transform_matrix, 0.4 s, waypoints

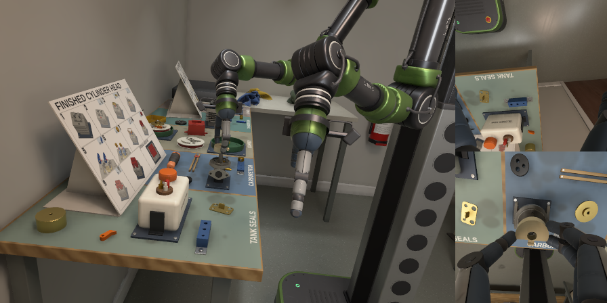R 532 125 125, 0 -1 -100, 21 -98 1, 40, tips 0 -29 146, 12 29 147, -12 28 147. L 366 486 176, 0 0 -100, 17 99 0, 126, tips 0 103 127, 12 -103 129, -12 -103 128. Base. Camera 480 1009 426, 4 -94 -34, -99 -7 9
right matrix: 0.977 0.215 0.004 0.532 0.215 -0.977 -0.010 0.125 0.002 0.010 -1.000 0.125; gripper: 0.040; thumb: 0.000 -0.029 0.146; index: 0.012 0.029 0.147; middle: -0.012 0.028 0.147
left matrix: -0.985 0.171 -0.003 0.366 0.171 0.985 -0.002 0.486 0.003 -0.003 -1.000 0.176; gripper: 0.126; thumb: 0.000 0.103 0.127; index: 0.012 -0.103 0.129; middle: -0.012 -0.103 0.128
base: 0.000 0.000 0.000

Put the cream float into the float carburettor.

right matrix: 0.977 0.215 0.006 0.533 0.215 -0.977 -0.008 0.126 0.004 0.010 -1.000 0.121; gripper: 0.026; thumb: 0.000 -0.022 0.144; index: 0.012 0.023 0.146; middle: -0.012 0.022 0.146
left matrix: -0.987 0.163 -0.001 0.366 0.163 0.987 -0.003 0.485 0.000 -0.004 -1.000 0.177; thumb: 0.000 0.104 0.126; middle: -0.012 -0.102 0.129
